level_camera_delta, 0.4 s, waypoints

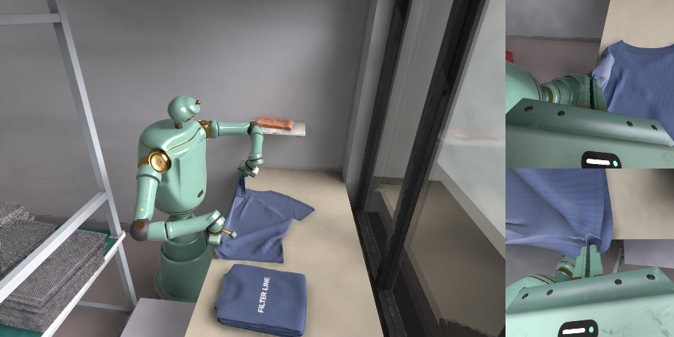R -160 975 1104, -1 90 43, -13 43 -89, 4. L -56 890 1577, -36 80 48, 88 47 -11, 4. Base. Camera 1877, 0 47 88, 100 -1 0

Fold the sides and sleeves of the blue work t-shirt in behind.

R511510497500498505502 L532529494496498500502 B500500500
